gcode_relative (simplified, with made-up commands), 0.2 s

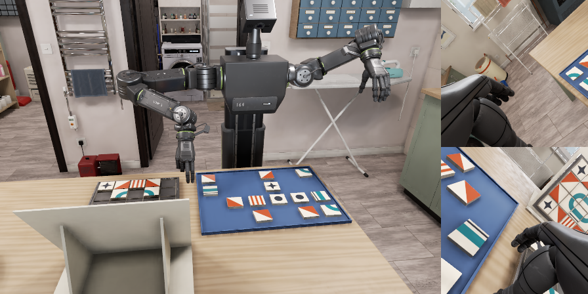R 435 -292 927, 0 -1 -100, 100 -4 0, 68, tips 13 -1 105, 20 79 106, 6 80 106, -8 34 55, -18 33 50. L 417 323 1187, 0 0 -100, -100 -1 0, 81, tips 13 10 103, 18 -89 104, 3 -90 105, -11 -90 102, -24 -88 86. Base. Camera 1355 -296 1475, -89 11 -44, 12 99 0

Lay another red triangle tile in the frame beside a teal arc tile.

T1 G91 G1 X-22.6 Y30.9 Z-11.2
